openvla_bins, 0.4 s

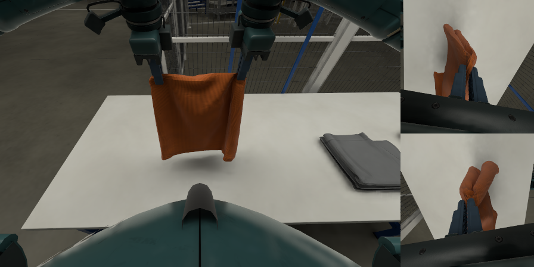R 107 -156 405, -2 52 86, 8 86 -51, 4. L -105 -142 392, -2 52 85, -8 -85 52, 7. Base. Head 0 48. Camera 1422, 0 -67 -74

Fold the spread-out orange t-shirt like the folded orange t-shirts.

126 132 125 132 137 138 0 126 122 133 131 136 139 9 128 128 128 128 128
